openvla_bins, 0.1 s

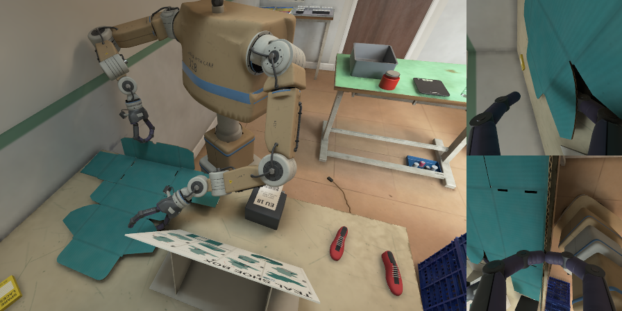R -363 -58 948, 16 88 45, 33 -48 81, 0, tips 0 -6 130, 0 8 129. L -300 240 739, -80 60 4, 41 50 76, 74, tips 0 46 146, 0 -45 146. Base. Camera 735, -3 -71 -70

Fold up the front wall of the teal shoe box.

129 133 136 126 128 129 0 128 128 128 128 128 128 128 128 128 128 128 128 150 128 128 128 128 128 128 128 128 128
